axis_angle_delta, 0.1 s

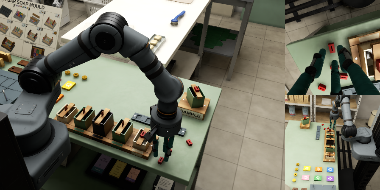R 314 -337 38, 1 0 -100, -46 89 -1, 32. Base. Camera -326 -527 847, 71 31 -63, 42 -91 3

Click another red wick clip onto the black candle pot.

position: 0.0 0.0 -0.3; rotation: -0.95 0.07 -0.30 0.1
base: 0.0 0.0 0.0
